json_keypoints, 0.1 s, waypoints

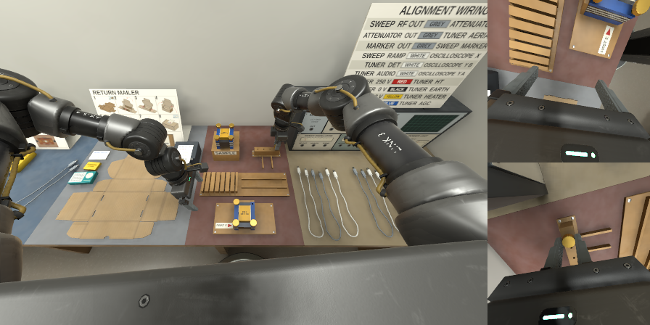R 666 -217 71, 1 1 -100, -100 8 -1, 24. L 404 151 123, -2 -21 -98, -100 8 0, 110. Base. Head -4 54. Camera 123 -6 692, 58 -4 -81, -8 -100 0
{"right": {"points": [664.8, -217.3, 190.9, 687.3, -218.4, 71.1, 643.7, -214.9, 70.8]}, "left": {"points": [405.7, 176.0, 240.2, 339.0, 156.0, 122.9, 468.6, 145.9, 122.9]}, "base": [0.0, 0.0, 0.000], "head": [-0.077, 0.944]}

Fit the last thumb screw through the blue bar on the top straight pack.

{"right": {"points": [665.5, -217.2, 205.9, 681.8, -218.1, 85.9, 649.2, -215.2, 85.9]}, "left": {"points": [405.3, 176.3, 240.0, 339.0, 156.3, 122.4, 468.5, 144.9, 123.2]}, "head": [-0.083, 0.941]}
